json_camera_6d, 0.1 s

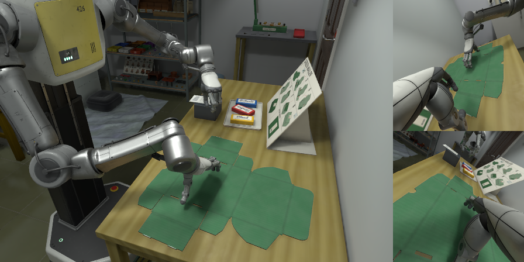R 0 183 876, -1 85 52, 55 -43 71, 104, tips 6 -39 115, 25 142 112, 7 143 113, -12 143 108. L 54 -91 1094, 2 91 42, -32 -39 86, 31, tips 14 -19 124, 17 -84 126, 6 -47 80, -11 -43 72. Base. Camera 1403, 0 -84 -54
{"right": {"position": [0.000, 0.183, 0.876], "rotation": [-0.832, -0.294, 0.470, 0.554, -0.434, 0.710], "gripper": 0.104, "thumb": [0.006, -0.039, 0.115], "index": [0.025, 0.142, 0.112], "middle": [0.007, 0.143, 0.113], "ring": [-0.012, 0.143, 0.108]}, "left": {"position": [0.054, -0.091, 1.094], "rotation": [-0.947, 0.153, -0.283, -0.321, -0.388, 0.864], "gripper": 0.031, "thumb": [0.014, -0.019, 0.124], "index": [0.017, -0.084, 0.126], "middle": [0.006, -0.047, 0.080], "ring": [-0.011, -0.043, 0.072]}, "base": [0.000, 0.000, 0.000]}

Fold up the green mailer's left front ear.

{"right": {"position": [0.000, 0.183, 0.876], "rotation": [-0.832, -0.295, 0.470, 0.554, -0.434, 0.710], "gripper": 0.104, "thumb": [0.006, -0.039, 0.115], "index": [0.025, 0.142, 0.112], "middle": [0.007, 0.143, 0.112], "ring": [-0.011, 0.143, 0.108]}, "left": {"position": [0.032, -0.043, 1.084], "rotation": [-0.995, 0.040, -0.091, -0.099, -0.372, 0.923], "gripper": 0.020, "thumb": [0.016, -0.026, 0.122], "index": [0.018, -0.075, 0.124], "middle": [0.006, -0.047, 0.081], "ring": [-0.011, -0.043, 0.072]}, "base": [0.000, 0.000, 0.000]}
